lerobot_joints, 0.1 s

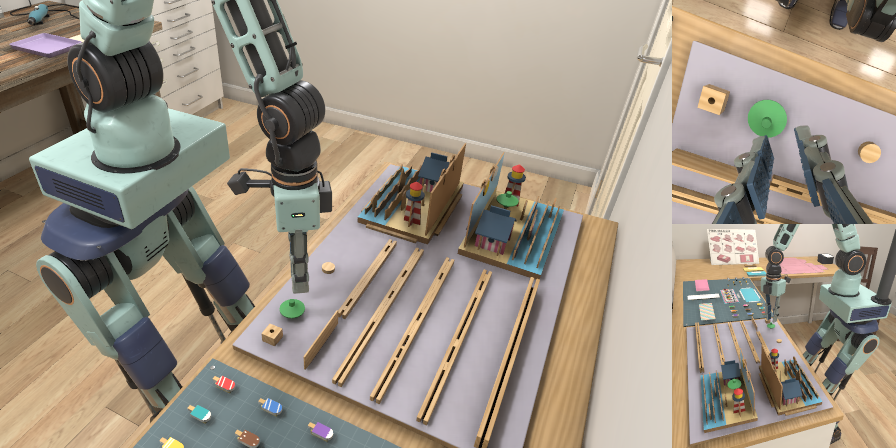R joints 8 22 2 132 -1 26 -40, 377 -33 89, 0 1 -100, -58 81 1, 24. Torso joints 374. Base. Camera 718 -564 662, -37 71 -60, 88 47 1
{"j1.pos": 7.6, "j2.pos": 22.0, "j3.pos": 2.1, "j4.pos": 132.2, "j5.pos": -0.9, "j6.pos": 25.9, "j7.pos": -40.3, "grip.pos": 17, "t1.pos": 374.0, "forward.pos": 0.0, "left.pos": 0.0, "turn_left.pos": 0.0}

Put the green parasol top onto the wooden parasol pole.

{"j1.pos": 9.7, "j2.pos": 24.6, "j3.pos": 1.4, "j4.pos": 132.9, "j5.pos": -1.5, "j6.pos": 22.3, "j7.pos": -41.9, "grip.pos": 17, "t1.pos": 374.0, "forward.pos": 0.0, "left.pos": 0.0, "turn_left.pos": 0.0}
